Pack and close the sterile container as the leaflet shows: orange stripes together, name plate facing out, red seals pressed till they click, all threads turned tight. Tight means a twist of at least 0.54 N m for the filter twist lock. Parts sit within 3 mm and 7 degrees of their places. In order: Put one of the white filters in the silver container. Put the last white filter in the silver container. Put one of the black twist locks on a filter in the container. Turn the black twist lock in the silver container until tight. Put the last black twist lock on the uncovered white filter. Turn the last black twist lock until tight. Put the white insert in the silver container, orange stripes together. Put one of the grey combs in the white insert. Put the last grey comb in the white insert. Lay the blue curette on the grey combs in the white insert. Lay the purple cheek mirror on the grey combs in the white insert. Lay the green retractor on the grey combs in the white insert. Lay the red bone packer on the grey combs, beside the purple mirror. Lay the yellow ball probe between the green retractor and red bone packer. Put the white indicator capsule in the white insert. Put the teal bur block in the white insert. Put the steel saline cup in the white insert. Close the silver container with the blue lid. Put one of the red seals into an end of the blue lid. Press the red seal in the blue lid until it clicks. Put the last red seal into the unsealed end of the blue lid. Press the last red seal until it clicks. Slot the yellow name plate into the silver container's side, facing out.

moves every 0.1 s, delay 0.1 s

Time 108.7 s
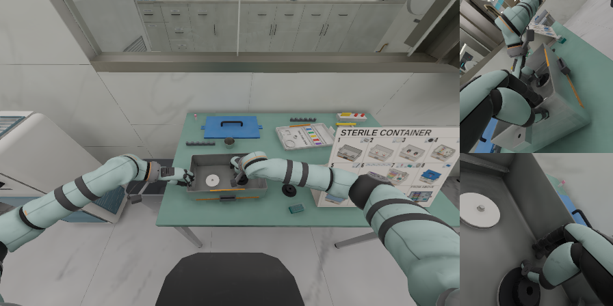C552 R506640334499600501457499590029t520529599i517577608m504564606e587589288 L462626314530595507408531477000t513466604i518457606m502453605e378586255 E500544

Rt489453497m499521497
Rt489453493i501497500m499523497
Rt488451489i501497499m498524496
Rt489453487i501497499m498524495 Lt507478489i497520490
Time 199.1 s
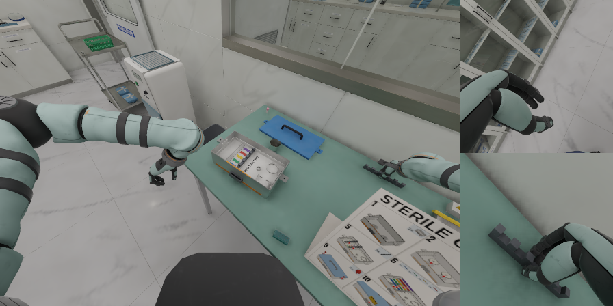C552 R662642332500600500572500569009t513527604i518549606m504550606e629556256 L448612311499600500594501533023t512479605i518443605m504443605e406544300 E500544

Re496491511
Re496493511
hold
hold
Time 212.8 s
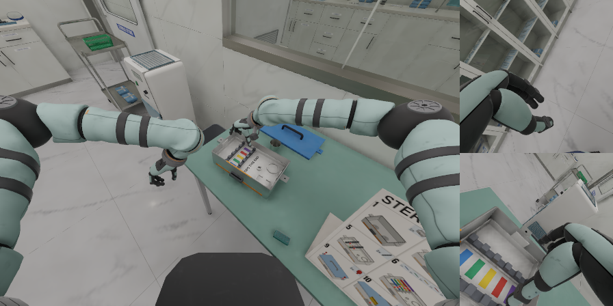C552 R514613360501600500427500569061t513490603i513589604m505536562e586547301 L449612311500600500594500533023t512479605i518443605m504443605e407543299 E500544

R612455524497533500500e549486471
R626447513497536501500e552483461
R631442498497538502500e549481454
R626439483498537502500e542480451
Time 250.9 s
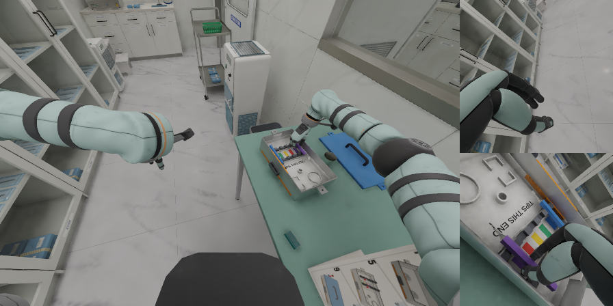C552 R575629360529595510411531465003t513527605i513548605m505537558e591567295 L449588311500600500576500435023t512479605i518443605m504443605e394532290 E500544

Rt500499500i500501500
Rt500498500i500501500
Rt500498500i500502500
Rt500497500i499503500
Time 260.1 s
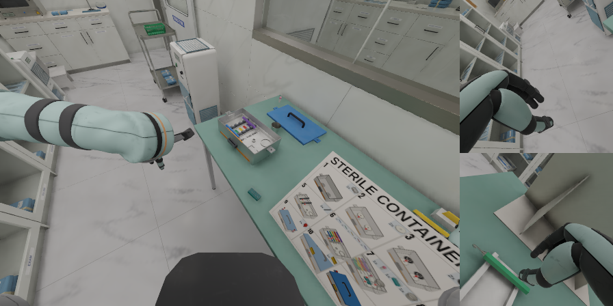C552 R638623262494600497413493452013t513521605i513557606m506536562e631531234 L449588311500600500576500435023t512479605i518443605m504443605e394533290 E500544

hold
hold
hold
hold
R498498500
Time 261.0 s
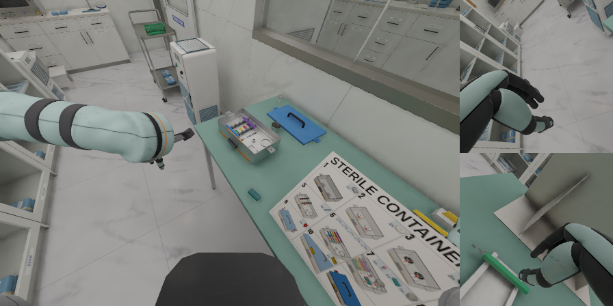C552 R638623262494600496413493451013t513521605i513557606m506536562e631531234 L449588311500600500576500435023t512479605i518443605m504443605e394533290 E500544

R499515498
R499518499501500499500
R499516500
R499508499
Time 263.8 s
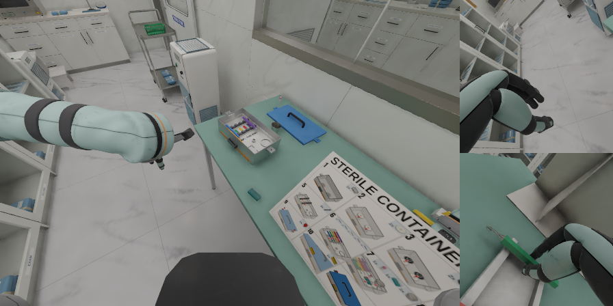C552 R637640262493600496413492452001t513529605i513550606m506537559e632541242 L449588311500600500576500435023t512479605i518443605m504443605e394533290 E500544

R499476500
R495465503
R490457506
R482455511
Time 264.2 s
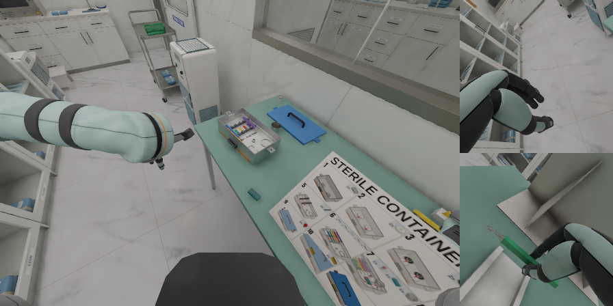C552 R636628263494600496413493452001t513529605i513550606m506537559e632535237 L449588311500600500576500435023t512479605i518443605m504443605e394533290 E500544

R476457518
R472461522
R470463523
R470466522
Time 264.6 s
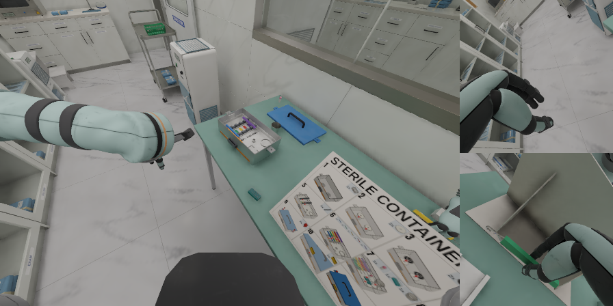C552 R626610272494600496413493452001t513529605i513550606m506537559e630527231 L449588311500600500576500435023t512479605i518443605m504443605e394533290 E500544

R473469520
R479475515
R485483510
R492491505
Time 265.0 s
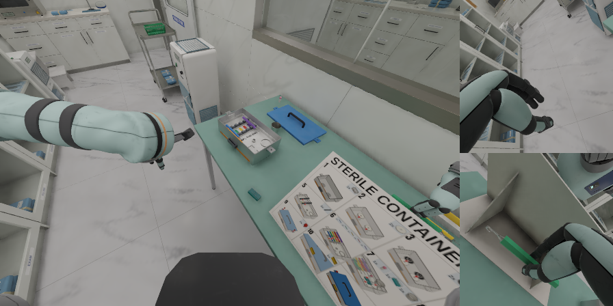C552 R616598280494600496413493452001t513529605i513550606m506537559e630525231 L449588311500600500576500435023t512479605i518443605m504443605e394533290 E500544

Rt502505498m500500499
hold
hold
hold
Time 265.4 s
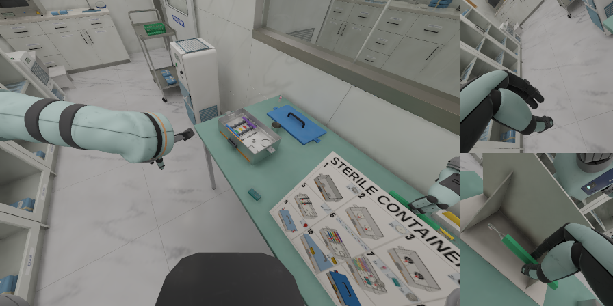C552 R614597281493600496413492452001t514529604i513550606m506537559e630525231 L449588311500600500576500435023t512479605i518443605m504443605e394533290 E500544

R499498499 B507504507
B519510518
B531517529
B540524537
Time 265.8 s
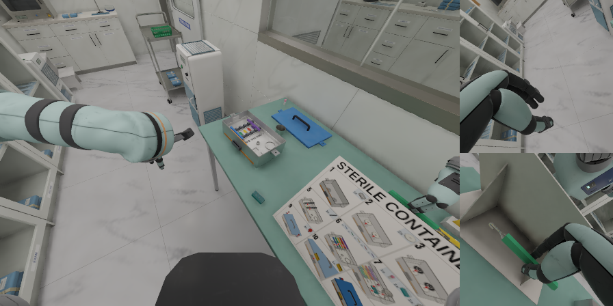C551 R614598282493600497413492452001t514529604i513550606m506537558e629526231 L448588312499600501576501435023t512479605i518443605m504443605e394533293 E500544

B547528543
B550529546
B548528545
Rt500505499i501494498 B542525541
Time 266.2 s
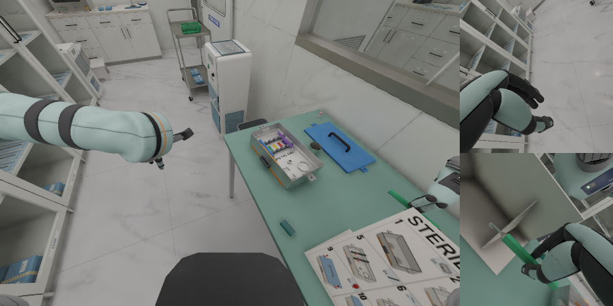C552 R614597281493600496413492452001t514529604i513550606m506537558e632525225 L448589311500600499576499435023t512479605i518443605m504443605e396533288 E500544

B533519532
B522512521
B510506510
hold
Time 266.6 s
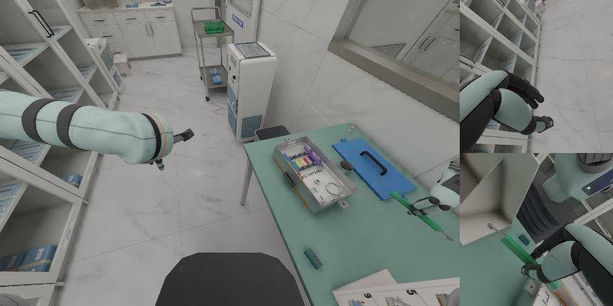C552 R615597279494600496413492452001t514529605i514549606m506537558e631525227 L449589310500600499576499435023t512479605i518443605m504443605e396532288 E500544

hold
hold
hold
hold
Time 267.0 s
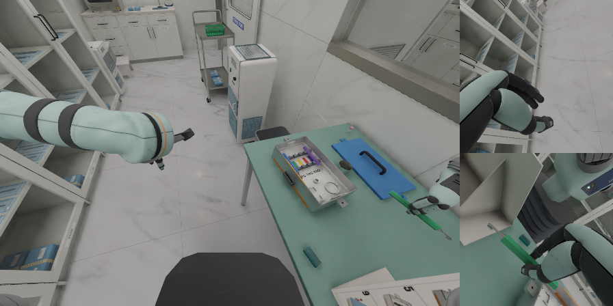C552 R614597281493600496413492452001t514529605i514549606m506537558e629525232 L449588311500600500576500435023t512479605i518443605m504443605e393533291 E500544

hold
hold
hold
hold
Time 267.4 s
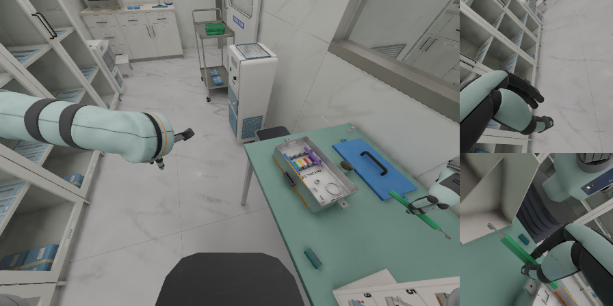C552 R615597281493600496413492452001t514529605i514549606m506537558e630525231 L449588311500600500576500435023t512479605i518443605m504443605e394533290 E500544

R493501508
R485504518500501500500
R478508527500502501500
R474510534500503501500
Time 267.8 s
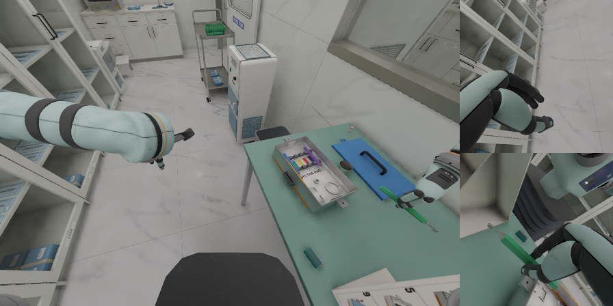C552 R610599286493600496412492453001t514529605i514549606m506537558e630527235 L449588311500600500576500435023t512479605i518443605m504443605e394533290 E500544

R471511538500503501500
R470512539500503501500
R469512540500503501500
R468512540500503501500
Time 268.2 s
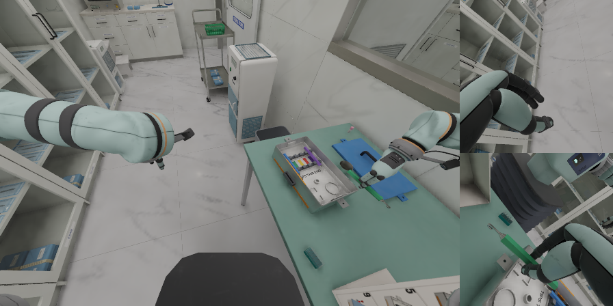C552 R598605303491599495411490457001t514529605i514549606m506537558e630535250 L449588311500600500576500435023t512479605i518443605m504443605e394533290 E500544

R468512540501503501500
R469512541501504501500
R469512540501504501500
R469512539501503501500e474516540
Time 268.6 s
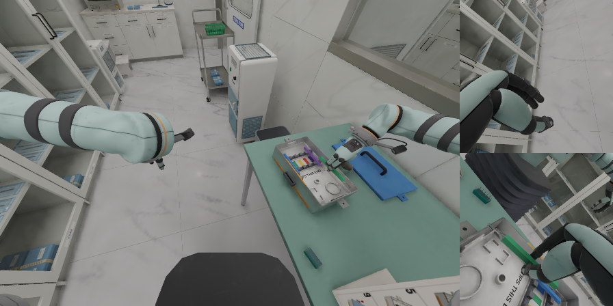C552 R585611322489599495409488461001t514529605i514549606m506537558e624545267 L449588311500600500576500435023t512479605i518443605m504443605e394533290 E500544

R471511538500503501500e471516537
R473510535
R479507526501502500500
R486504517501502500500
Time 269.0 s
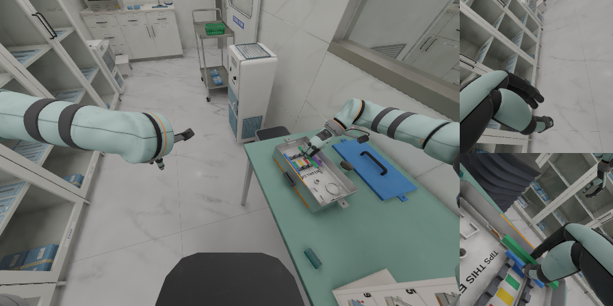C552 R573617338487599494408486464001t514529605i514549606m506537558e612553283 L449588311500600500576500435023t512479605i518443605m504443605e394532290 E500544

R493501508
hold
hold
R499499499501500500500
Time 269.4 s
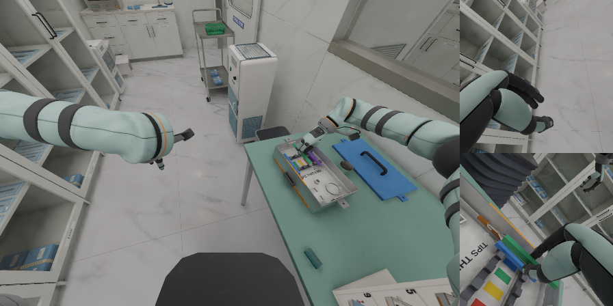C552 R570618341487599495407486465001t514529605i514549606m506537558e608555287 L449588311500600500576500435023t512479605i518443605m504443605e394532290 E500544

hold
hold
R499508498499501500500
R499518498498501500500
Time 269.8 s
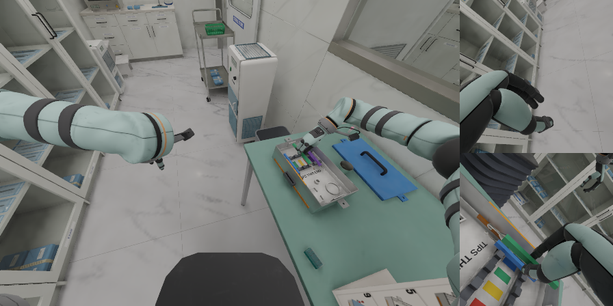C552 R570618342487599495407486465001t514529605i514549606m506537558e608555287 L449588311500600500576500435023t512479605i518443605m504443605e394532290 E500544

R499521498
R500520498
R500515499
R499510499t500504499i500496499
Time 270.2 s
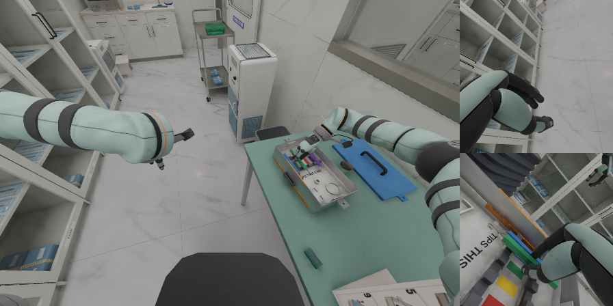C552 R570628341487599493407485466001t514529605i514549606m506537558e605560288 L449588311500600500576500435023t512479605i518443605m504443605e394532290 E500544

Rt500501500i500499500
Rt500499500i500501500
Rt500499500i500501500
Rt500498500i500502500
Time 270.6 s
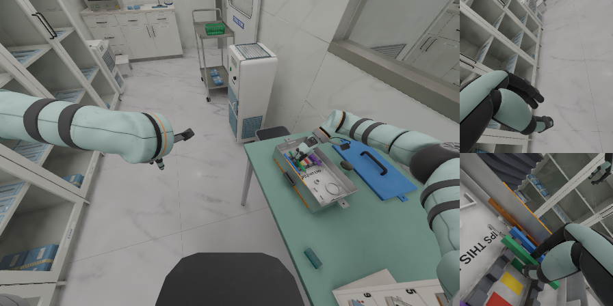C552 R570630341487599494407486466003t513528605i514550606m506537558e604562288 L449588311500600500576500435023t512479605i518443605m504443605e394532290 E500544

Rt500498500i500502500
Rt500496500i500505500m500500501
Rm500500502
Ri499503500
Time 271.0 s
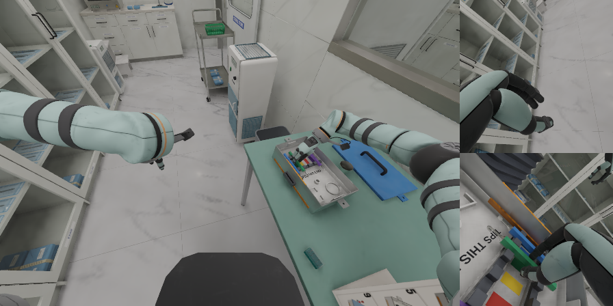C552 R570630341487599494407486466008t513525605i514553606m506537559e604562288 L449588311500600500576500435023t512479605i518443605m504443605e394532290 E500544

Rm500500502
hold
Rt499500500m500500502
Ri499501499
hold
R499497498i500501500
R499494498
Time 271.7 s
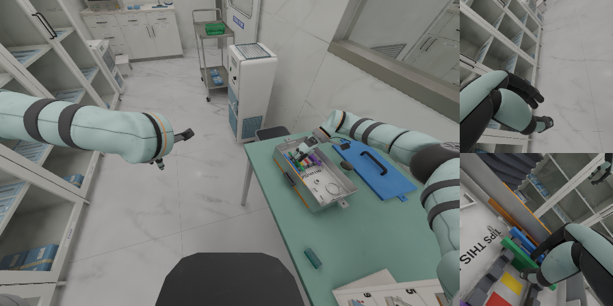C552 R570630341487599494407486466010t512523605i513555605m506536562e604562288 L449588311500600500576500435023t512479605i518443605m504443605e394532290 E500544

R500491499
R500487499
R500485498i500499500
R499490498
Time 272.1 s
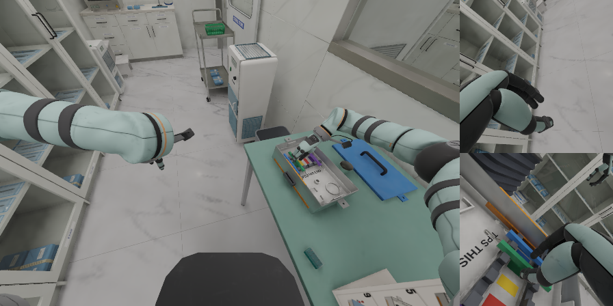C552 R570627341487599494407486466010t512523605i513556605m506537562e605560288 L449588311500600500576500435023t512479605i518443605m504443605e394532290 E500544

hold
hold
hold
R500491499501500498500t500498500i500502500
R499483498502500496500
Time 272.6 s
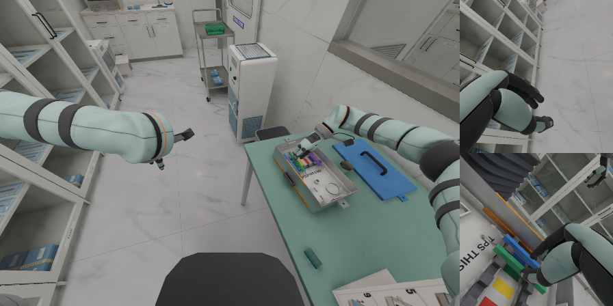C552 R570625341487599494407486466010t512523605i513555605m506537562e606559288 L449588311500600500576500435023t512479605i518443605m504443605e394532290 E500544

R498477498503500495500
R498474498503500493500
R498478498503500493500
R499484498503500495500
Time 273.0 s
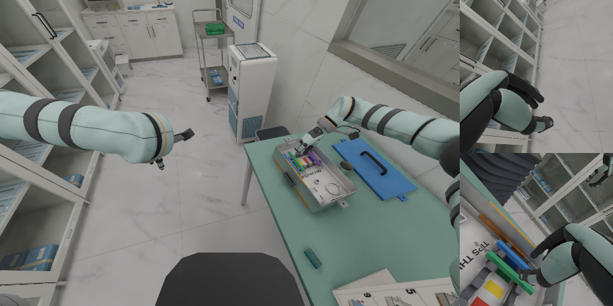C552 R570616341495600498406495466013t512521605i513557605m506537562e609552286 L449588311500600500576500435023t512479605i518443605m504443605e394532290 E500544

R500490498
hold
hold
R499499499
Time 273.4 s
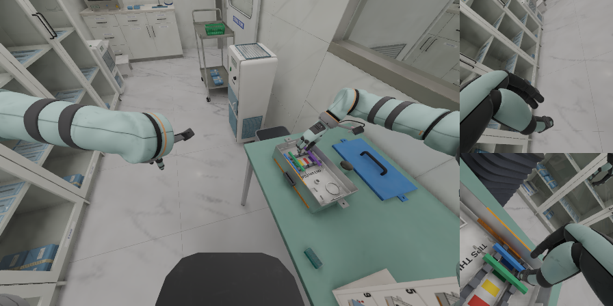C552 R570612341500600500406500466013t512521605i513557605m506537562e610549285 L449588311500600500576500435023t512479605i518443605m504443605e394533290 E500544

B499500499
B493496490
B481489473
B469482456
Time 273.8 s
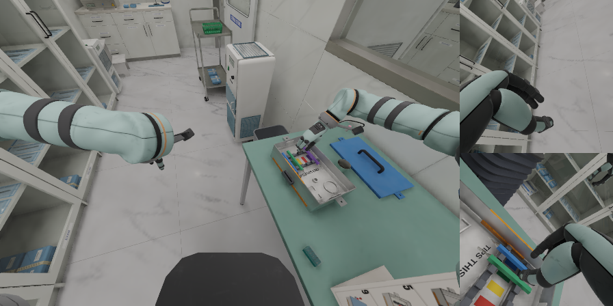C552 R570612340500600500406500466013t512521605i513557605m506537562e611548285 L449589310501600499576499435023t512479605i518443605m504443605e394532288 E500544

B460478445
B457476442
B460478446
B468482456
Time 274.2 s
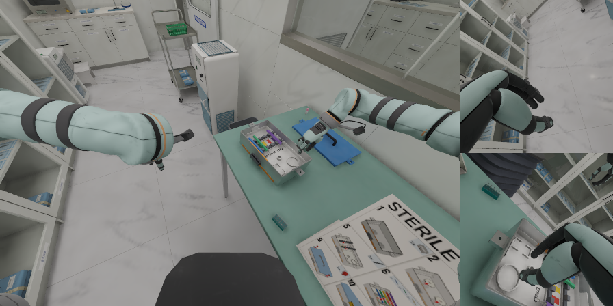C552 R569612341499600501406499466013t512521605i513557605m506537562e607548289 L448588310499600500576501435023t512479605i518443605m504443605e390532291 E500544

B480489471
hold
hold
hold
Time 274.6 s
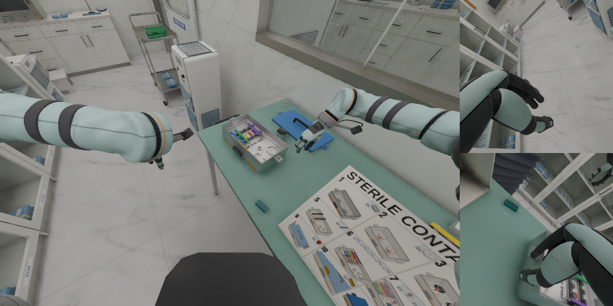C552 R569612342500600500406500466013t512521605i513557605m506537562e609549287 L448588312500600500576500435023t512479605i518443605m504443605e393533291 E500544

hold
hold
hold
hold
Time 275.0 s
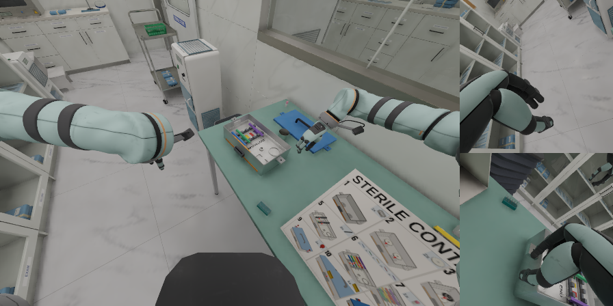C552 R570612341500600500406500466013t512521605i513557605m506537562e610549284 L449588311500600500576500435023t512479605i518443605m504443605e394532290 E500544

hold
hold
hold
R508499491
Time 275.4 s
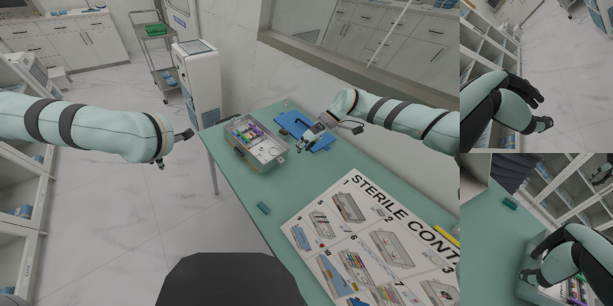C552 R570612341500600500406500466013t512521605i513557605m506537562e610549284 L449589311500600500576500435023t512479605i518443605m504443605e394533290 E500544

R518500482500499500500
R527501474500498499500
R534503468500498499500
R538503465500498499500
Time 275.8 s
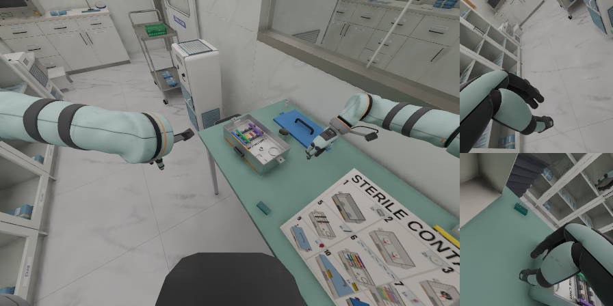C552 R579613333501600500407501464013t512521605i513557605m506537562e616547279 L449588311500600500576500435023t512479605i518443605m504443605e394532290 E500544

R539503464500498499500
R540503464500498499500
R540503464500498499500
R539503464500498499500
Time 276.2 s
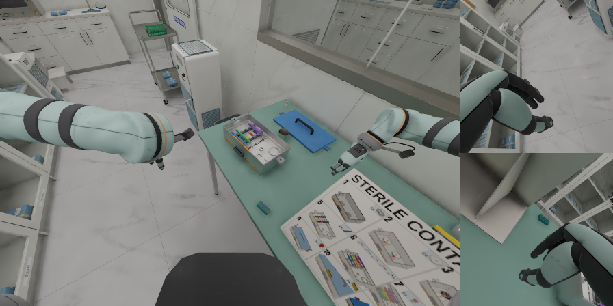C552 R597615317502600501408502462013t512521605i513557605m506537562e625543264 L449588311500600500576500435023t512479605i518443605m504443605e394533290 E500544

R539504464500498499500
R539504464500498499500
R539503464500498499500
R539503464500497499500
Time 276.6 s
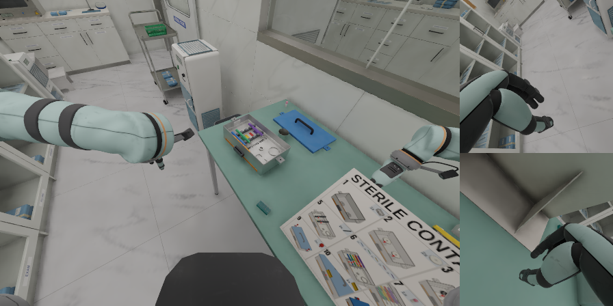C552 R615618301503600502409503459013t512521605i513557605m506537562e630539251 L449588311500600500576500435023t512479605i518443605m504443605e394533290 E500544

R539503464
R539503464500498498500
R539503464500498498500
R539503464500498499500
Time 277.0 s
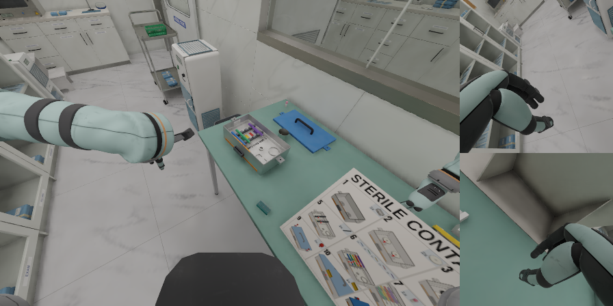C552 R632620286504600503410505456013t512521605i513557605m506537562e631535241 L449588311500600500576500435023t512479605i518443605m504443605e394533290 E500544

R539503464500498499500
R539504464500498498500
R538507465500498498500
R535512467500498499500
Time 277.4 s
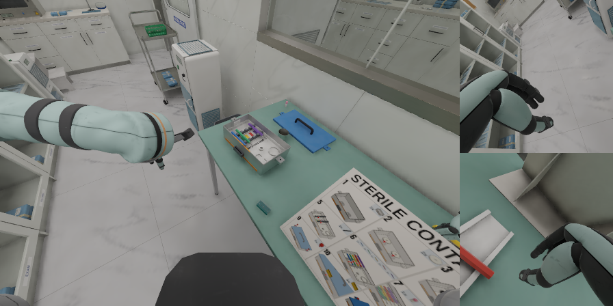C552 R650622270505600503412506454013t512521605i513557605m506537562e632534237 L449588311500600500576500435023t512479605i518443605m504443605e394533290 E500544

R530517472500498499500
R520518482
R509517491500499499500
R502510496
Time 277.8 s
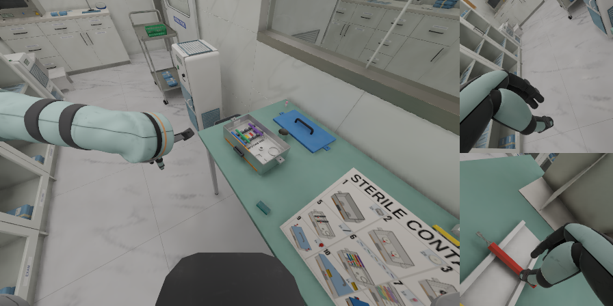C552 R662630260505600504413506452013t512521605i513557605m506537562e632539238 L449588311500600500576500435023t512479605i518443605m504443605e393533290 E500544

hold
hold
hold
R498505498
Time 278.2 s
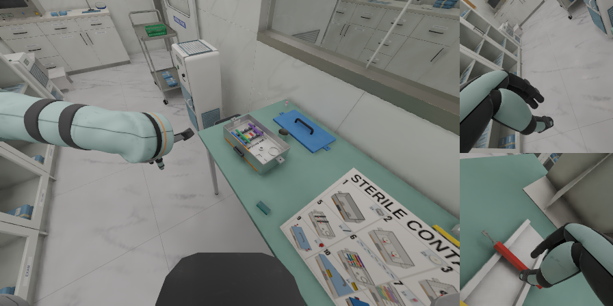C552 R662632259506600504413507451013t512521605i513557605m506537562e633541239 L449588311500600500576500435023t512479605i518443605m504443605e394533290 E500544

R497512498
R498512498
R499509499
R499507499
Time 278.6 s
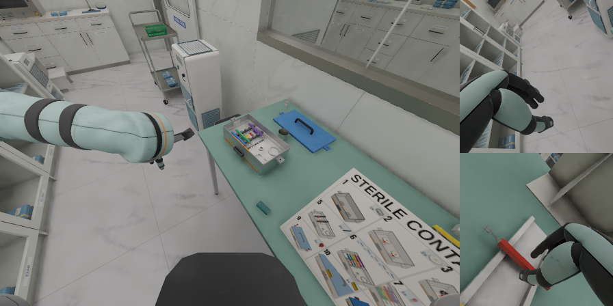C552 R662637259506600504413507451013t512521605i513557605m506537562e633544240 L449588311500600500576500435023t512479605i518443605m504443605e394533290 E500544

R499506499e499505507
R499503499
hold
hold
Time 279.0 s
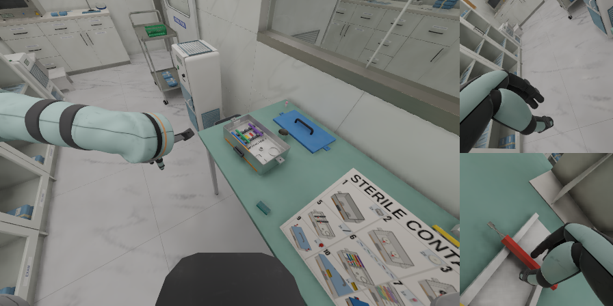C552 R662640259506600504413507451013t512521605i513557605m506537562e633547242 L449589311500600500576500435023t512479605i518443605m504443605e394533290 E500544

Rt501505500i500497500
Rt500507500i500495500
Rt500507500i500495500
Rt500506500i500495500
Rt500506499i500494500
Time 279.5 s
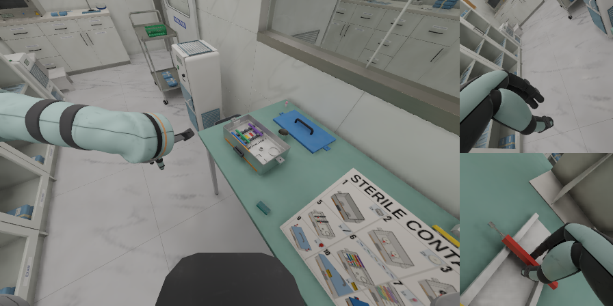C552 R662640259506600504413507451004t513528605i513552606m506537562e633547242 L449589311500600500576500435023t512479605i518443605m504443605e394533290 E500544

Rt500502499i500498499
Rt501504498i501496498m500500499
Rm500500498
Rt500506499i500496499m500500497
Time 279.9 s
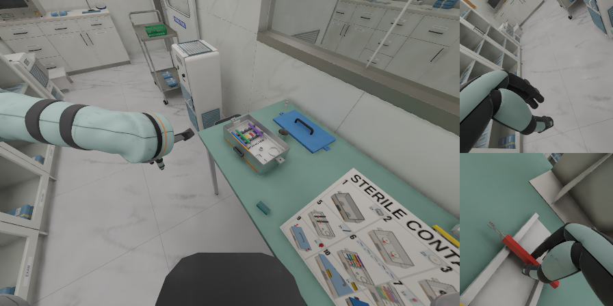C552 R662640259506600504413507451002t513529604i513550605m506537562e633547242 L449589311500600500576500435023t512479605i518443605m504443605e394533290 E500544

Rt500505499i500496499
hold
hold
R499488499
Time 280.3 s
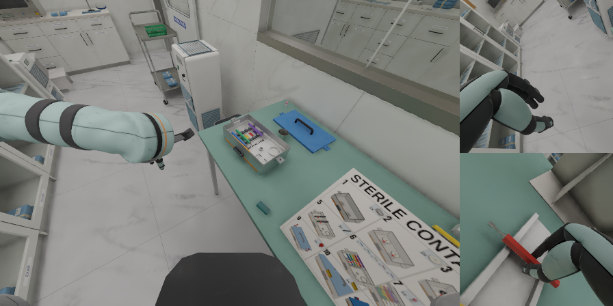C552 R662640259506600504413507451001t513531604i513551605m506537560e633546242 L449589311500600500576500435023t512479605i518443605m504443605e394533290 E500544

R499477499
R498467499m500500499
R498460499
R499457499499500500500
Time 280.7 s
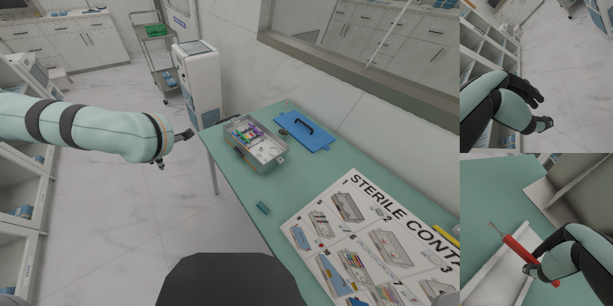C552 R661629259506600504413507451000t513531604i513551605m506537559e632540239 L448589311500600500576500435023t512479605i518443605m504443605e394533290 E500544

R499459499
R499468500
R499478499
R499488499
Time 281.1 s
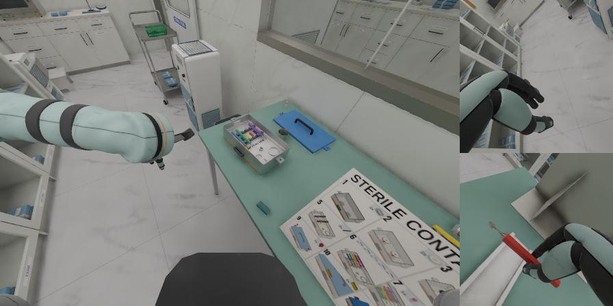C552 R661614259506600503413507451000t513531604i513550605m506537559e631530233 L449589311500600500576500435023t512479605i518443605m504443605e394533290 E500544

hold
hold
hold
B502502498
B509508492
